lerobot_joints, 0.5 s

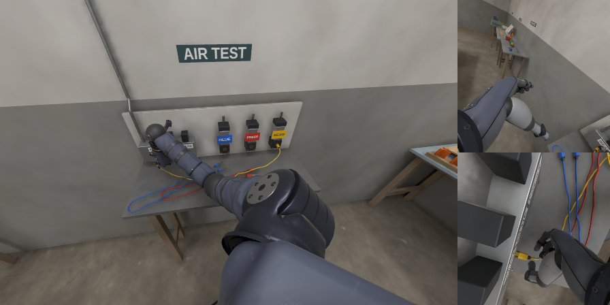R joints 40 24 -1 76 18 -100 157, 663 -411 92, 78 11 -61, -57 -28 -77, 13, tips 18 27 107, 18 67 107, 6 43 75, -10 40 66, -21 39 59. L joints 48 24 -28 130 23 -93 102, 552 78 358, 48 -73 -50, -84 -54 -2, 96, tips 15 12 123, 21 -106 124, 4 -106 125, -13 -107 122, -28 -104 102. Torso joints 787. Base. Head -63 40. Camera 90 -75 608, 35 -68 -64, -89 -46 0
{"right_j1.pos": 40.2, "right_j2.pos": 23.6, "right_j3.pos": -1.2, "right_j4.pos": 75.6, "right_j5.pos": 17.8, "right_j6.pos": -99.6, "right_j7.pos": 157.3, "right_grip.pos": 14, "right_thumb_x.pos": 17.6, "right_thumb_y.pos": 27.1, "right_thumb_z.pos": 106.9, "right_index_x.pos": 17.5, "right_index_y.pos": 67.2, "right_index_z.pos": 107.2, "right_middle_x.pos": 6.4, "right_middle_y.pos": 43.1, "right_middle_z.pos": 74.6, "right_ring_x.pos": -9.9, "right_ring_y.pos": 40.0, "right_ring_z.pos": 66.2, "right_little_x.pos": -21.3, "right_little_y.pos": 39.3, "right_little_z.pos": 59.2, "left_j1.pos": 47.7, "left_j2.pos": 23.7, "left_j3.pos": -27.6, "left_j4.pos": 130.1, "left_j5.pos": 22.8, "left_j6.pos": -92.9, "left_j7.pos": 102.1, "left_grip.pos": 100, "left_thumb_x.pos": 15.0, "left_thumb_y.pos": 12.0, "left_thumb_z.pos": 123.1, "left_index_x.pos": 21.1, "left_index_y.pos": -105.7, "left_index_z.pos": 124.2, "left_middle_x.pos": 4.0, "left_middle_y.pos": -106.2, "left_middle_z.pos": 125.3, "left_ring_x.pos": -12.6, "left_ring_y.pos": -106.9, "left_ring_z.pos": 121.5, "left_little_x.pos": -28.2, "left_little_y.pos": -104.4, "left_little_z.pos": 102.2, "t1.pos": 786.8, "forward.pos": 0.0, "left.pos": 0.0, "turn_left.pos": 0.0, "pan.pos": -62.6, "tilt.pos": 39.9}

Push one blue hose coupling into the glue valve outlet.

{"right_j1.pos": 15.3, "right_j2.pos": 26.6, "right_j3.pos": 5.4, "right_j4.pos": 112.6, "right_j5.pos": 30.8, "right_j6.pos": -94.8, "right_j7.pos": 143.8, "right_grip.pos": 14, "right_thumb_x.pos": 17.8, "right_thumb_y.pos": 26.9, "right_thumb_z.pos": 106.7, "right_index_x.pos": 17.6, "right_index_y.pos": 67.1, "right_index_z.pos": 107.1, "right_middle_x.pos": 6.5, "right_middle_y.pos": 43.2, "right_middle_z.pos": 74.7, "right_ring_x.pos": -10.0, "right_ring_y.pos": 40.2, "right_ring_z.pos": 65.4, "right_little_x.pos": -21.1, "right_little_y.pos": 39.4, "right_little_z.pos": 59.3, "left_j1.pos": 47.5, "left_j2.pos": 23.7, "left_j3.pos": -27.7, "left_j4.pos": 130.1, "left_j5.pos": 22.6, "left_j6.pos": -92.8, "left_j7.pos": 102.2, "left_grip.pos": 100, "left_thumb_x.pos": 15.0, "left_thumb_y.pos": 12.0, "left_thumb_z.pos": 123.1, "left_index_x.pos": 21.1, "left_index_y.pos": -105.6, "left_index_z.pos": 124.2, "left_middle_x.pos": 4.0, "left_middle_y.pos": -106.2, "left_middle_z.pos": 125.3, "left_ring_x.pos": -12.6, "left_ring_y.pos": -106.9, "left_ring_z.pos": 121.5, "left_little_x.pos": -28.2, "left_little_y.pos": -104.4, "left_little_z.pos": 102.2, "t1.pos": 788.1, "forward.pos": 0.0, "left.pos": 0.0, "turn_left.pos": 0.0, "pan.pos": -62.6, "tilt.pos": 39.9}
